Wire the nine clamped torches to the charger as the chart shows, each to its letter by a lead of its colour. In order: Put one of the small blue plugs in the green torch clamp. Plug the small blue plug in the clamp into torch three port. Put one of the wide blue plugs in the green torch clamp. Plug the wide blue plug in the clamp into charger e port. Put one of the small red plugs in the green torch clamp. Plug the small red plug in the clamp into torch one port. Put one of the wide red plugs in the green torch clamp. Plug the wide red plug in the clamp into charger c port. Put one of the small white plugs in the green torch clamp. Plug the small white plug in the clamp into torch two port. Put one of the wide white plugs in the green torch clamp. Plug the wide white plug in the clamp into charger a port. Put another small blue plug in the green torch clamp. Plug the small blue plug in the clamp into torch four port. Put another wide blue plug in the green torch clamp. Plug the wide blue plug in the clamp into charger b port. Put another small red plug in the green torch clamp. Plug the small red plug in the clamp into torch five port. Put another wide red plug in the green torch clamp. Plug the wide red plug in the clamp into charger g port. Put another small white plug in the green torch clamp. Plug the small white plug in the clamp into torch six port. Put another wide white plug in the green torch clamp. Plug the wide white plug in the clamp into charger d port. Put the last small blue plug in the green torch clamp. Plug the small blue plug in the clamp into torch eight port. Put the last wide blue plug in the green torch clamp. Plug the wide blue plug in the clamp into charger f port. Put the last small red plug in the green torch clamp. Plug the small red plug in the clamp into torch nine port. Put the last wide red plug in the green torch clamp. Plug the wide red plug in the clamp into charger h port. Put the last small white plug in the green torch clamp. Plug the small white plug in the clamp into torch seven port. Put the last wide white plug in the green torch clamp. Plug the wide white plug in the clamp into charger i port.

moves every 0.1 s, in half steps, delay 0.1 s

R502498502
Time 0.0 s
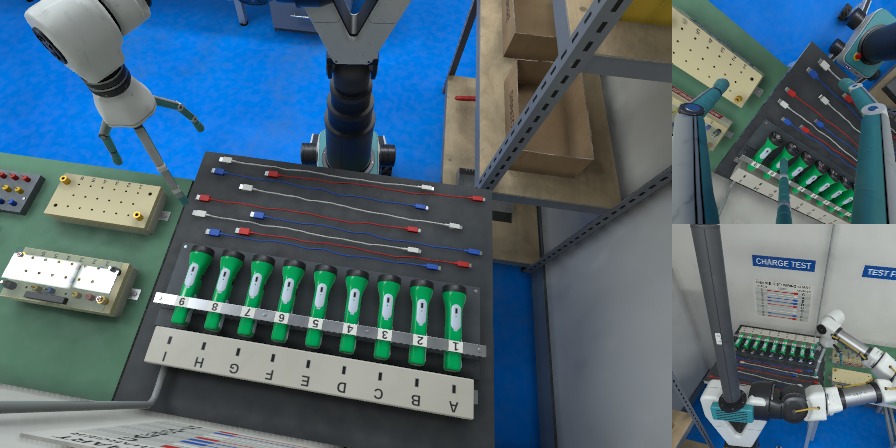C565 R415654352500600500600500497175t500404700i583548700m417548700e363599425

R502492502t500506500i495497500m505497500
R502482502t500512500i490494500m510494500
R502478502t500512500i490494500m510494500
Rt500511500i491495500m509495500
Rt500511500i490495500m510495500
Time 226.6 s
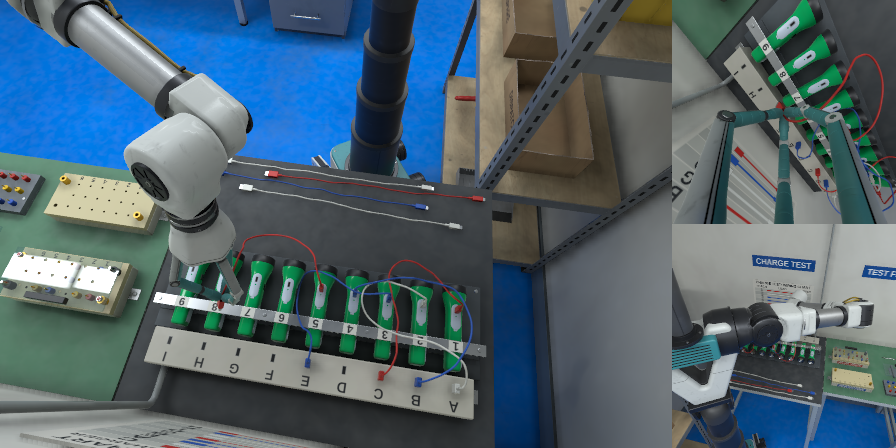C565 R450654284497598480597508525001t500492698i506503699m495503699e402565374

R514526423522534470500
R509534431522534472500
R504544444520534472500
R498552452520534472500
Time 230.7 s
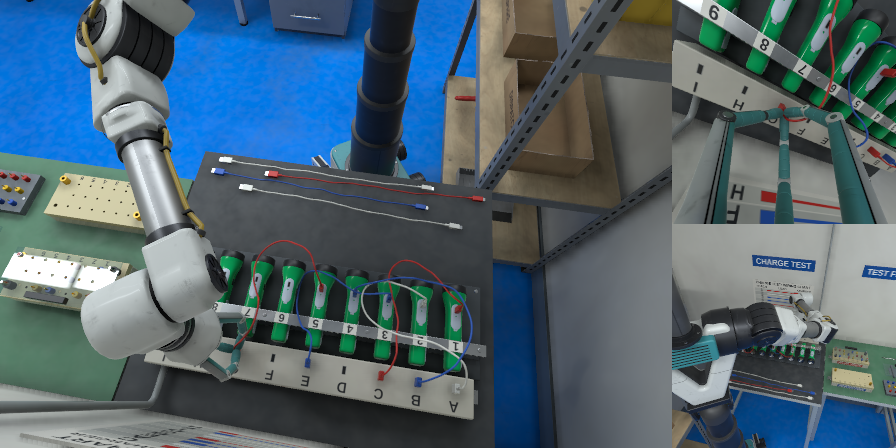C565 R452675268515599499597485483000t500492698i506503699m496503698e425592359

hold
R500506504t500506498i488494495m510494496
R500498504t500505498i489494496
R502496504t500503499i493496497m505496497
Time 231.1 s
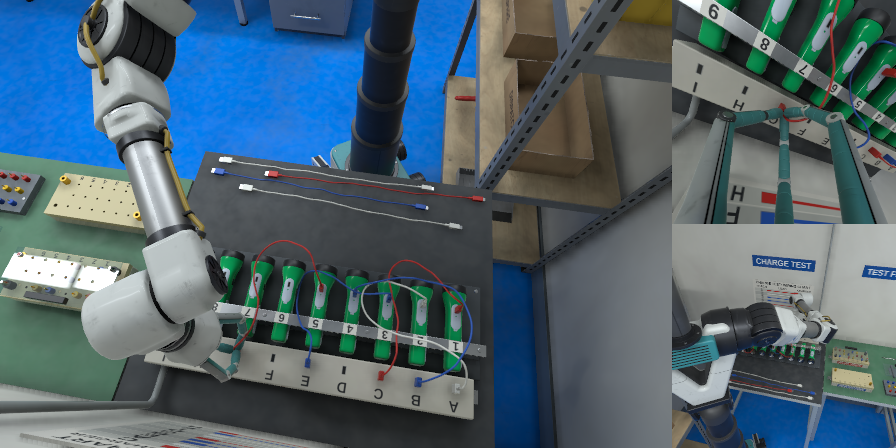C565 R452675268515599499597485483001t500492698i506503699m496503698e425592359

Rt500498501i500501500m498501500
Rt500494502i506504501m492504501
Ri507505501m492505502
Rt500496501i507504501m493504501
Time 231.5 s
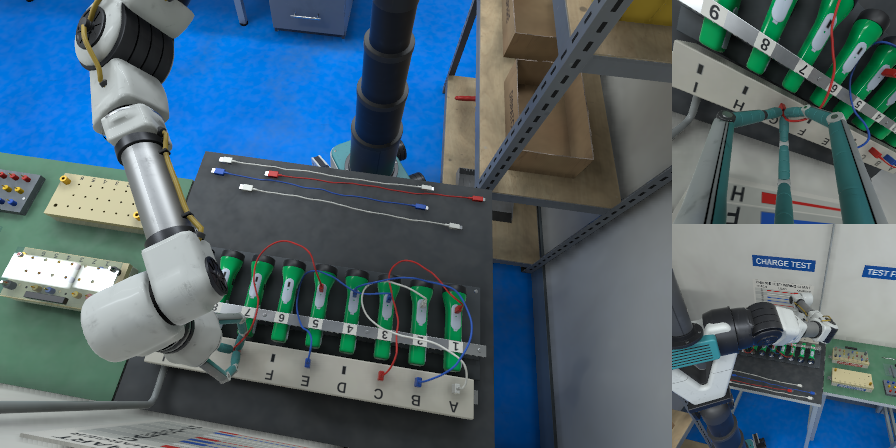C565 R452675268515599500598486483005t500489699i507504699m493504699e425592359

Rt500499500i502502500m498501500
hold
R500490504t500498500i501500500m499500500
R496468504496500498500
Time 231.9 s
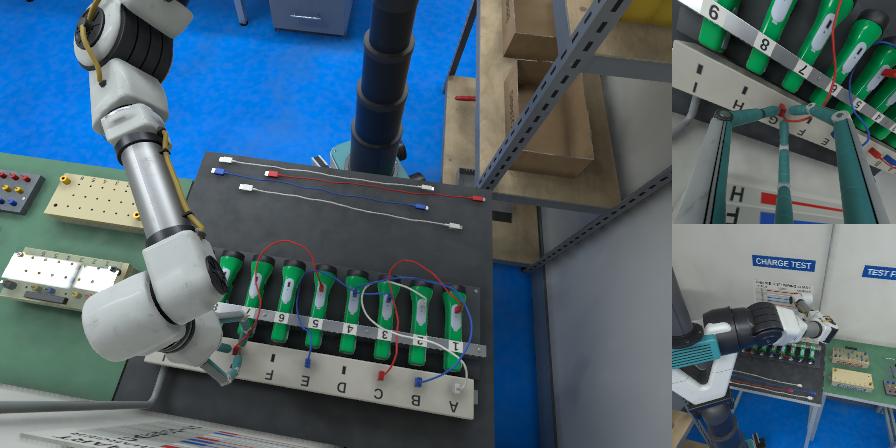C565 R452675268514599499598486483017t500485700i513508700m487508699e425592359

R492442507492500497500t500498500i502501500m498501500
R493418511485502493500
R499408518481502489500
R522416530483506485500
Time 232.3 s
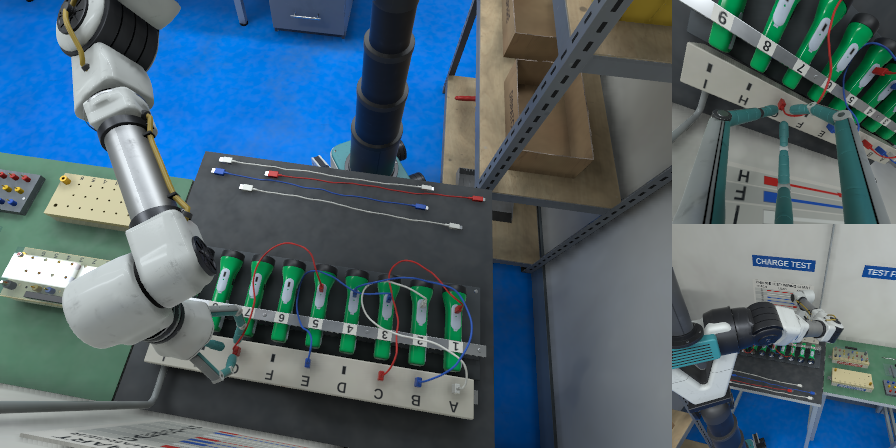C565 R451665268517598493597482483021t500483700i515508700m485508699e417587364

R545432545487510483500
R575458559495516480500
R598480571502520480500
R612494580509522481500
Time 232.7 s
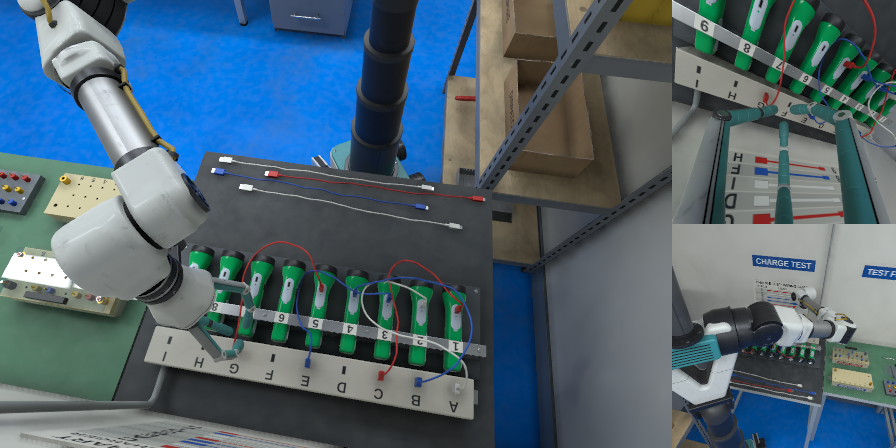C565 R458657274524596487594474479021t500483700i515509700m485508699e410582370

R621502583513524481500
R623506585515524481500
R625508585515524481500
R625510585515524481500
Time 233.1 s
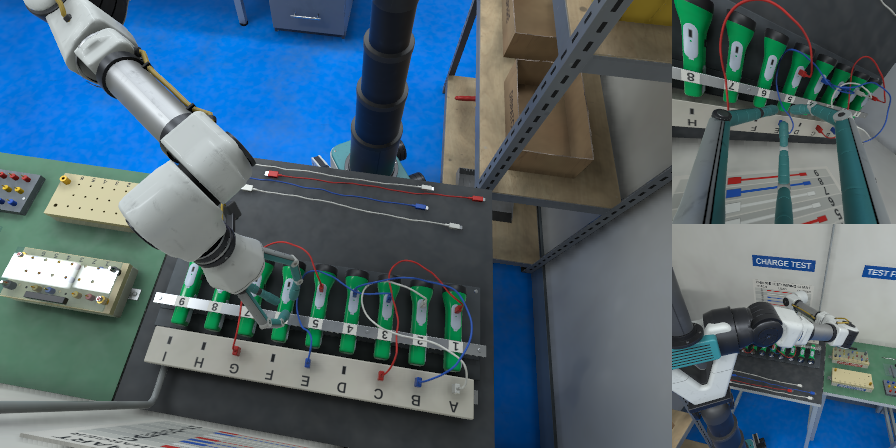C565 R477658286532594489588466466021t500483700i515509700m485508699e409584374

R625510587515524481500
R625512587515524481500
R623512587514524479500
R623518587514526479500e531570534
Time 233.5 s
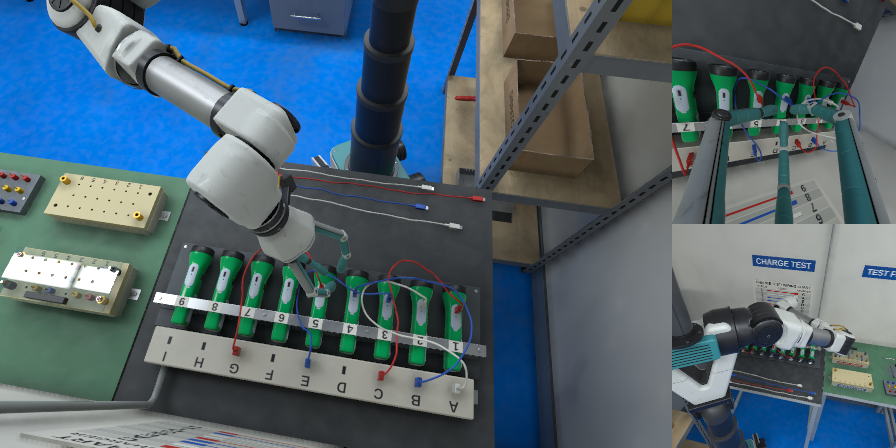C565 R497660299539591491579461452021t500483700i515509700m485508699e411591378

R623522585516528479500e537576539
R623528585518530477500e543582545
R621532585518530477500e548582551
R621536583518530477500
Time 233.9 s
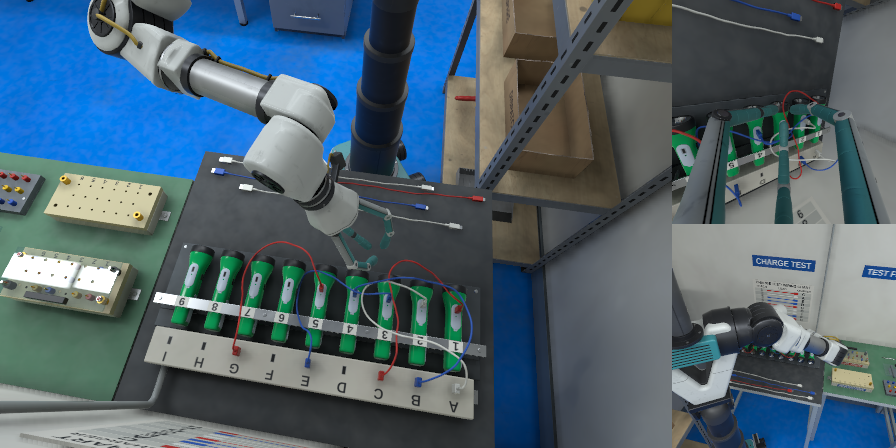C565 R516663312549587492565458437021t500483700i515509700m485508699e417603383

R619538585518532477500
R621538585518532475500
R619540585516532475500
R617540584516532475500
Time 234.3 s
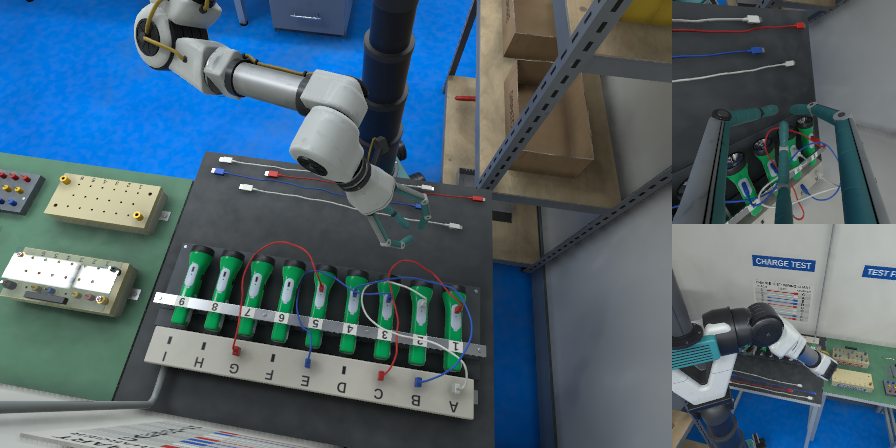C565 R536669325558581492548458423021t500483700i515509700m485508699e426616392

R612542578516532477500
R599548569516530479500e577562596
R584556556515526481500
R563568539513524483500
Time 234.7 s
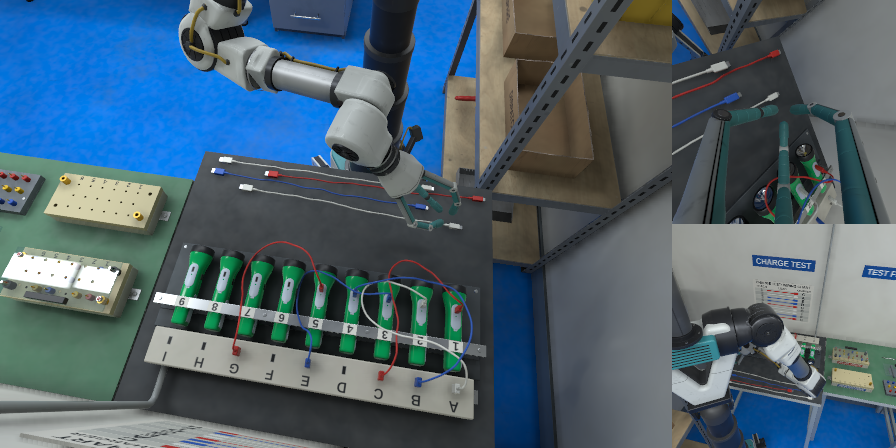C565 R553676336566574488529460413021t500483700i515509700m485508699e438628406

R544572525511520485500
R525556512507514489500
hold
hold
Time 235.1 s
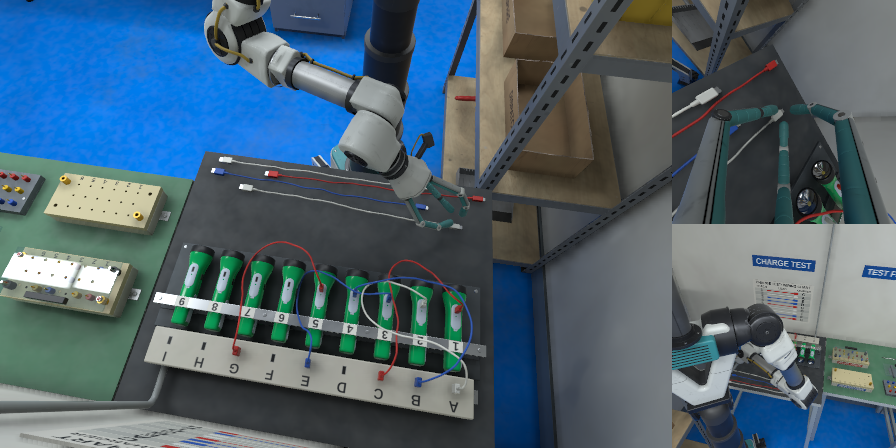C565 R560686339570570486517464408021t500483700i515509700m485508699e447633416

hold
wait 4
R502500500
hold
hold
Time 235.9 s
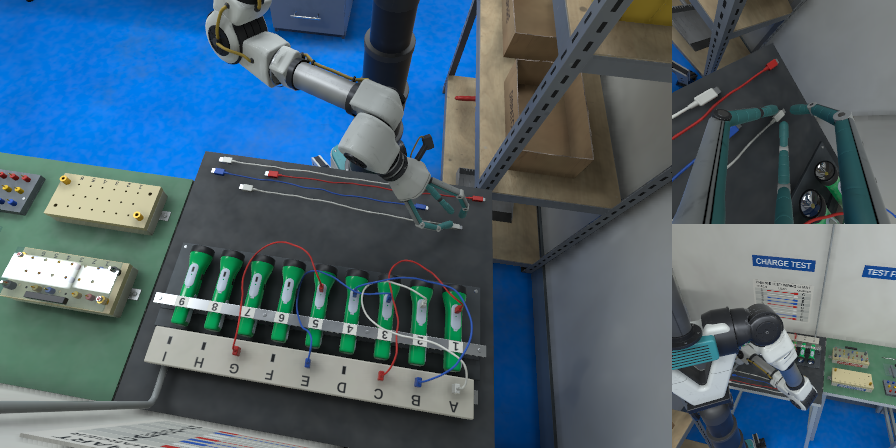C565 R560687339570569485516464408021t500483700i515509700m485508699e447633417

hold
hold
R508512495
R515524489
R515530487
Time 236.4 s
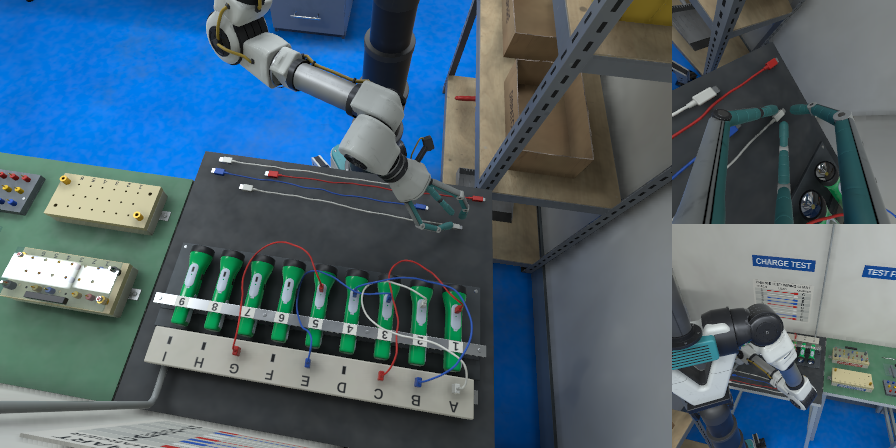C565 R561688339570569485516464408021t500483700i515509700m485508699e447633417

R511528491
R504524498
R500520502
R500512502
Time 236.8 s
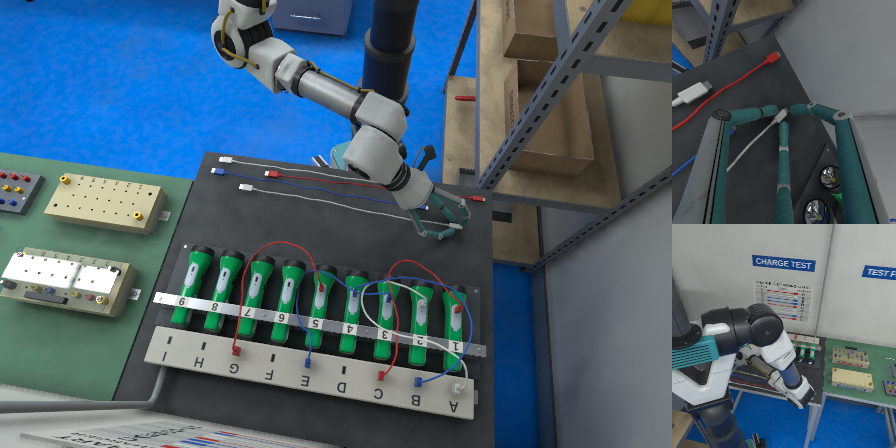C565 R563692337571569485516464408021t500484699i515509700m485509699e450634415

hold
R500510500t500501501i497498500m502498500
Rt500503501i496497500m503497500
Rt500503501i496497500m503497500
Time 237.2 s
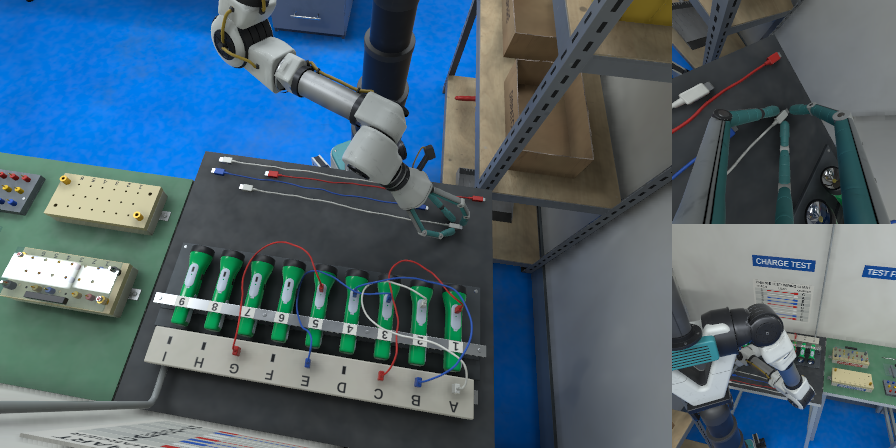C565 R563692338571569486516464408016t500487699i513507700m488508699e450634415

Rt500504501i495498500m503497500
Rt500499500i495498500m499499500
Ri495498500
Ri496497500
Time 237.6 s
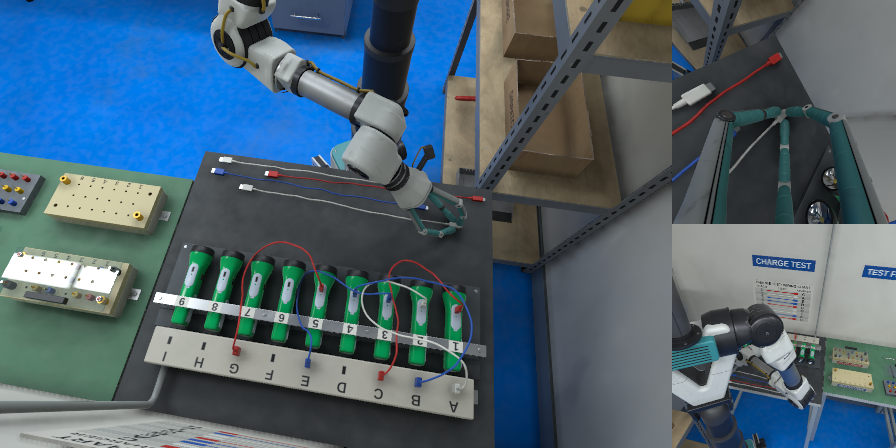C565 R563692338571569486516464408010t500488699i507505700m489508699e450634415

Rt500498501i496497500
Rt500501500i497498498m503497499
Rt500505498i493496496m508495497
hold
Rt500505499e478490478
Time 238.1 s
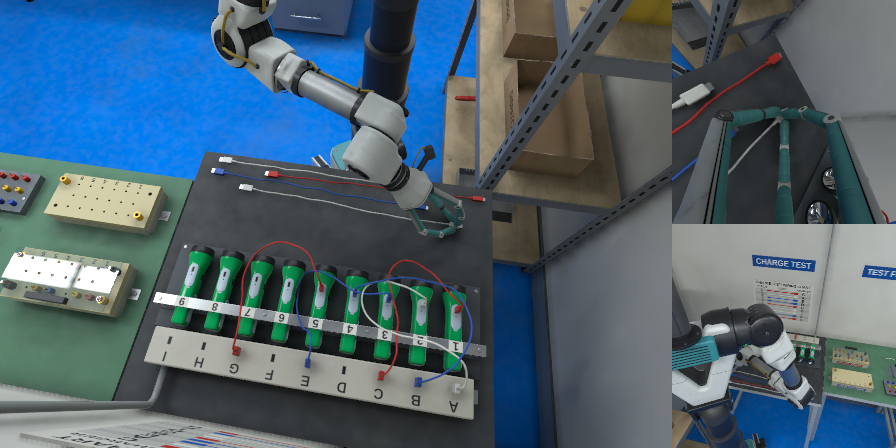C565 R563693338571569486516464408004t500489698i502501698m490507699e450634415

Rm506495498e459478455
Re445468436
Re442464428
Re444462424
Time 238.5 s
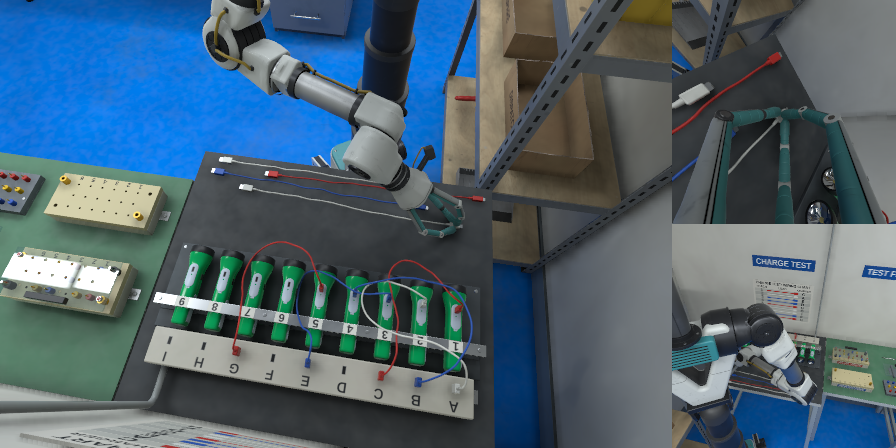C565 R563693338571569485516464408004t500489698i502501697m490507699e445632410

R500504498e450462426
R500498498e462468443
R500488498
R498478498500512502500
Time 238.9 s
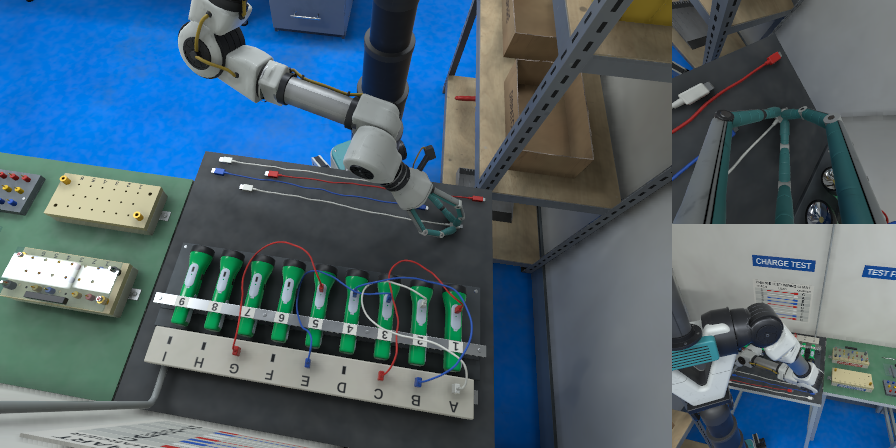C565 R563693338571569485516464408004t500489698i502501697m490507699e438627400

R494468496498524500500t500504499i498499500m505495498
R488468495500538500500t500503499i501500500m503495498
R481472489498546500500
R475478482500550500500i499500500
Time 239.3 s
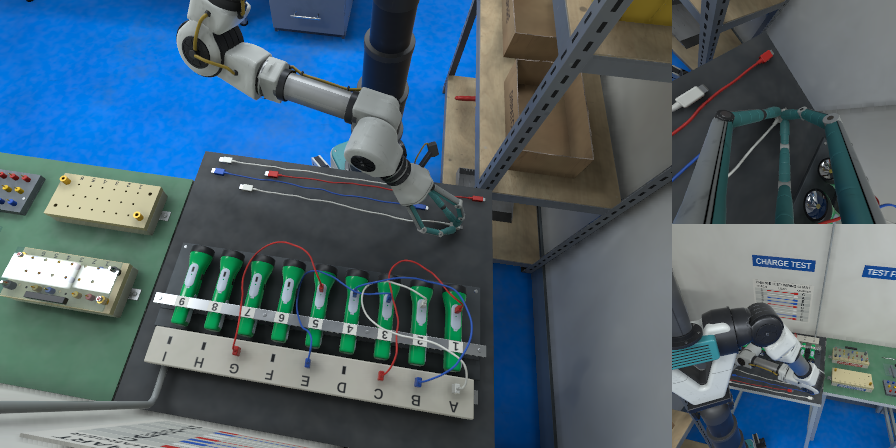C565 R562689336569569479508464407004t500488699i501500698m490507699e438628404

R472484478498552500500
R470486476498554500500i499500500
R470490476498554502500t500504499i499499500m504495498
R470490476500554502500t500505499m505494498
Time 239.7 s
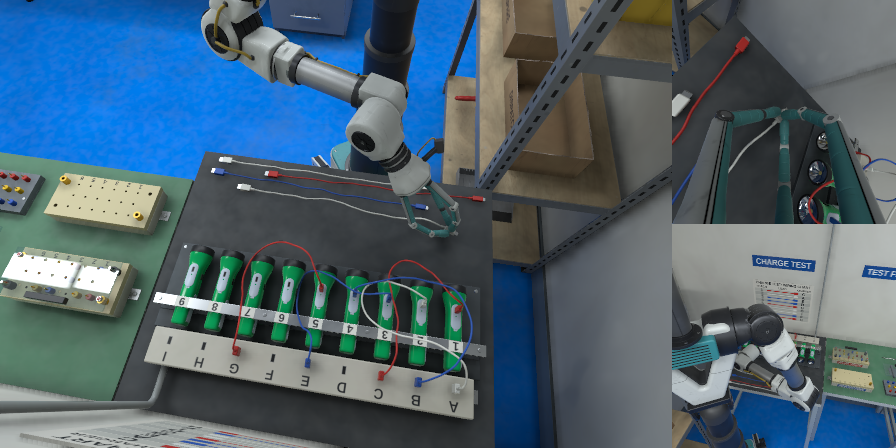C565 R557686332561569462483464408004t500488699i501501698m490507699e447633421

R470492476500554502500t500506498i498498499m506493497
R470492476500554500500t500505498i499499499m505494497
R472494474498554500500t500504499i500499500m505495498
R472496472498552500500t500505499i499499500m505494498
